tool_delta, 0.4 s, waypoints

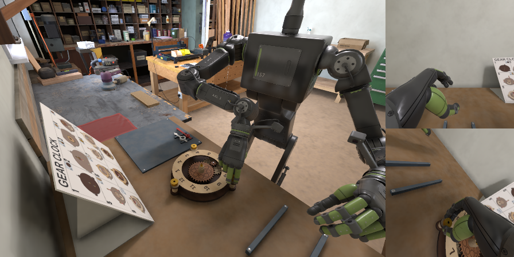R 144 453 410, 0 100 1, -42 1 -91, 16, tips 15 30 124, 24 61 126, 6 62 125, -10 42 56, -22 42 51. L 255 333 201, -81 58 -7, 35 58 74, 50, tips 15 -15 124, 23 -79 126, 6 -79 125, -10 -41 66, -21 -39 59. Base. Camera 1362, 1 54 84, 100 -2 0

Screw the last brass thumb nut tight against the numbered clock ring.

R502501500500500592485t503515496i499491497m500492497r500500500l501500500 Lt500500500i500500499m500500500r500500500l500500500 B500500500
